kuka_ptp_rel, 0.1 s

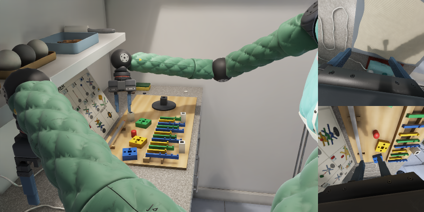R joints 43 44 -39 94 -98 95 115, 796 -292 149, -9 41 -91, -98 -17 2, 38. L joints 70 50 -68 100 78 -98 46, 808 304 244, 0 0 -100, 0 100 0, 110. Torso joints 873. Base. Camera 488 787 642, 13 -91 -40, -99 -14 -2

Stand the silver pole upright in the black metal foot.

R: PTP_REL {A1 -0.58, A2 -1.10, A3 0.27, A4 -1.28, A5 -0.69, A6 -2.20, A7 1.68}
